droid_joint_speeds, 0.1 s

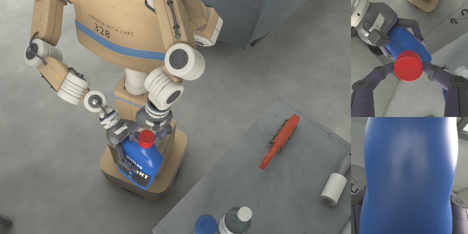R joints 70 -16 -68 63 -46 -25 147, 437 243 235, 29 75 -59, 96 -23 18, 59, tips 0 -43 146, 0 33 146. L joints 151 -19 142 99 64 42 148, 416 259 367, 12 -15 -98, -51 84 -19, 39, tips 0 27 146, 0 -29 146. Torso joints 740. Camera 752 446 1137, -48 -16 -86, -38 92 5

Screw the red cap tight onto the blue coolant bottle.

[0.00, 0.00, 0.00, 0.01, 0.00, 0.00, 0.00, 0.65, 0.000, 0.000, 0.000, 0.000, 0.000, 0.000, -0.08, -0.12, -0.18, 0.02, 0.18, -0.12, -1.92, 0.81, 0.000, 0.000, 0.000, 0.000, 0.000, 0.000, 0.000]
